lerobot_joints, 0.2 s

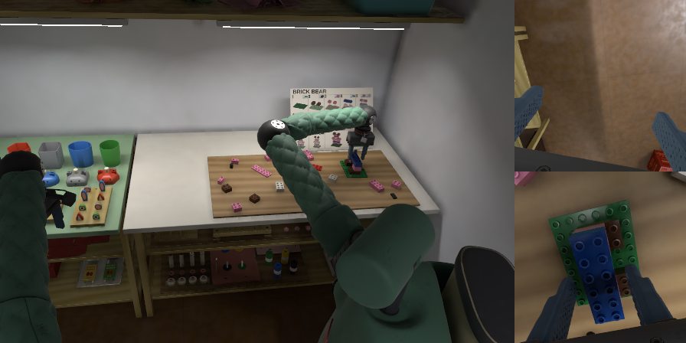R joints 107 48 84 89 -101 -83 -63, 54 -1038 80, 0 0 -100, 96 27 -1, 50. L joints 113 15 -93 72 110 -99 57, 865 -51 327, 0 0 -100, 0 100 0, 110. Torso joints 454. Base. Camera 269 563 1071, 12 -81 -58, -98 -18 6
{"right_j1.pos": 107.1, "right_j2.pos": 48.2, "right_j3.pos": 84.1, "right_j4.pos": 89.4, "right_j5.pos": -101.0, "right_j6.pos": -83.1, "right_j7.pos": -63.3, "right_grip.pos": 45, "left_j1.pos": 112.6, "left_j2.pos": 15.3, "left_j3.pos": -93.0, "left_j4.pos": 71.6, "left_j5.pos": 109.7, "left_j6.pos": -99.3, "left_j7.pos": 57.4, "left_grip.pos": 100, "t1.pos": 453.6, "forward.pos": 0.0, "left.pos": 0.0, "turn_left.pos": 0.0}

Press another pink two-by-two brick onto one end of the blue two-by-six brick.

{"right_j1.pos": 108.9, "right_j2.pos": 47.5, "right_j3.pos": 81.5, "right_j4.pos": 89.1, "right_j5.pos": -102.4, "right_j6.pos": -84.5, "right_j7.pos": -62.7, "right_grip.pos": 48, "left_j1.pos": 112.7, "left_j2.pos": 15.2, "left_j3.pos": -93.0, "left_j4.pos": 71.5, "left_j5.pos": 109.7, "left_j6.pos": -99.4, "left_j7.pos": 57.4, "left_grip.pos": 100, "t1.pos": 452.5, "forward.pos": 0.0, "left.pos": 0.0, "turn_left.pos": 0.0}
